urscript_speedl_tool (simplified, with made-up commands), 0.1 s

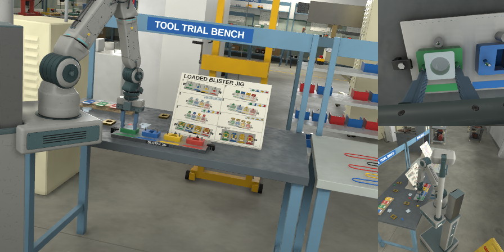R -202 537 1858, 0 100 0, 98 0 -22, 45. Base. Camera 1423, 3 26 96, 99 -11 0

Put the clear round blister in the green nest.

speedl(in_tool([0.000, 0.000, 0.000, 0.00, 0.00, 0.00]), a=5)
rq_move(116)
set_base([0.000, 0.000, 0.00])
